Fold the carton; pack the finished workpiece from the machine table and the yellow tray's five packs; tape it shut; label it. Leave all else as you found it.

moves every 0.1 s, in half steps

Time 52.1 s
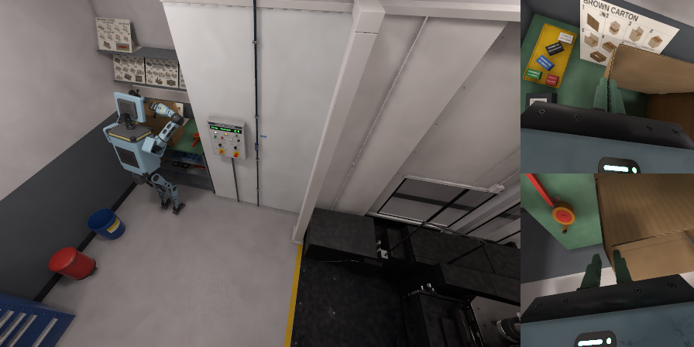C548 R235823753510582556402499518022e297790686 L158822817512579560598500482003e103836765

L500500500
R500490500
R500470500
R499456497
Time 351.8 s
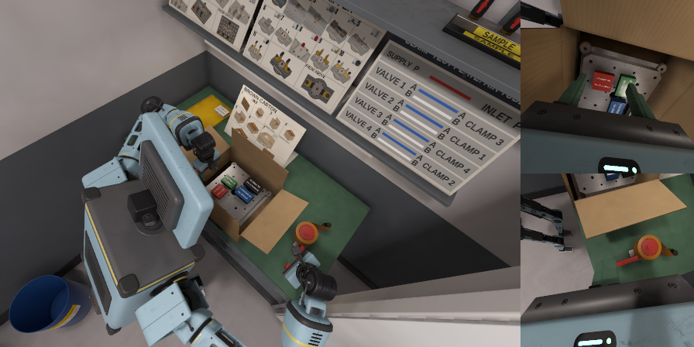C560 R549729294480584551573478565000e528715203 L469747385503600498565500576068e410708438

hold
hold
hold
L495480529495494497496
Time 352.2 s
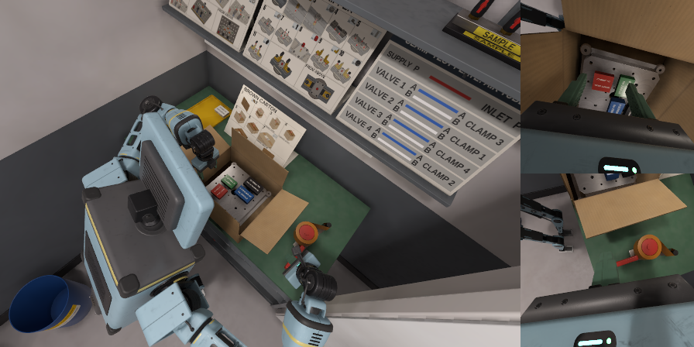C560 R549729294480584551573478565000e528715203 L468745386502600498565500576068e410708438

L490460559491490495500
L486448568491490495500
L484444558493494497500
L483436542
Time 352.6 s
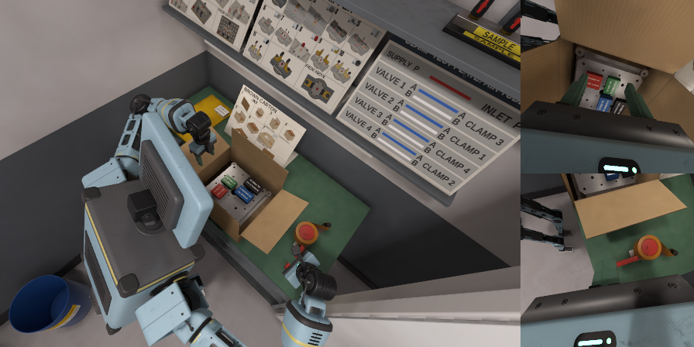C560 R549729294480584551573478565000e528715203 L465735398506599492560503580064e399708440

L481434530500502500500
L486458515
L495486505
hold
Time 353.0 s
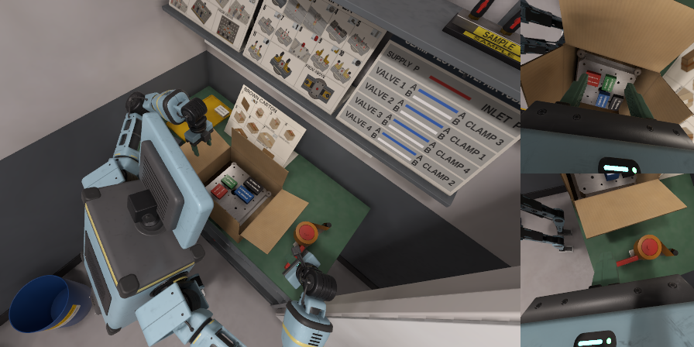C560 R549729294480584551573478565000e528715203 L462726402506599491561503579064e397705439

hold
B500500499
B498502489
B496505472
